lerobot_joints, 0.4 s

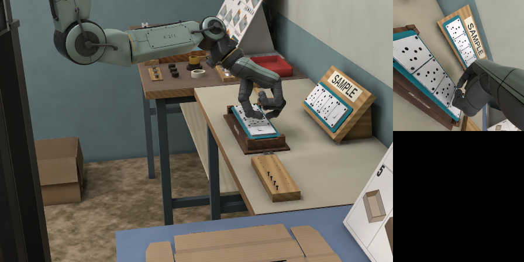R joints -34 0 91 -37 -65 20, 532 163 53, 10 -43 -90, 97 24 -1, 0, tips 22 44 128, 25 69 131, 8 53 89, -13 49 79. Torso joints 794. Base. Camera 528 -1388 619, -10 93 -36, 99 9 -4
{"j1.pos": -34.4, "j2.pos": 0.1, "j3.pos": 90.7, "j4.pos": -36.5, "j5.pos": -64.9, "j6.pos": 20.0, "grip.pos": 0, "thumb_x.pos": 22.0, "thumb_y.pos": 43.9, "thumb_z.pos": 128.5, "index_x.pos": 24.8, "index_y.pos": 69.0, "index_z.pos": 130.9, "middle_x.pos": 8.2, "middle_y.pos": 52.8, "middle_z.pos": 89.5, "ring_x.pos": -13.2, "ring_y.pos": 48.9, "ring_z.pos": 79.1, "t1.pos": 794.0, "forward.pos": 0.0, "left.pos": 0.0, "turn_left.pos": 0.0}

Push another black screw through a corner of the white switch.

{"j1.pos": -34.5, "j2.pos": 0.0, "j3.pos": 88.7, "j4.pos": -37.2, "j5.pos": -63.1, "j6.pos": 21.7, "grip.pos": 0, "thumb_x.pos": 22.1, "thumb_y.pos": 43.8, "thumb_z.pos": 128.5, "index_x.pos": 24.7, "index_y.pos": 69.0, "index_z.pos": 130.9, "middle_x.pos": 8.2, "middle_y.pos": 52.9, "middle_z.pos": 89.6, "ring_x.pos": -13.1, "ring_y.pos": 49.0, "ring_z.pos": 78.5, "t1.pos": 794.0, "forward.pos": 0.1, "left.pos": 0.0, "turn_left.pos": 0.0}
